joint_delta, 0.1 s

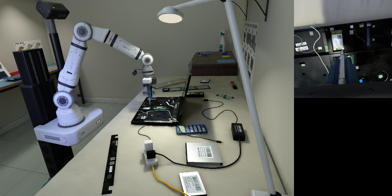R joints -28 21 104 0 55 -160, 505 238 96, 0 0 -100, -14 99 0, 11. Torso joints 325. Base. Camera 962 -798 505, -39 85 -35, 92 39 -9

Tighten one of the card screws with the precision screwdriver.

R501500502508495429489 B500500500
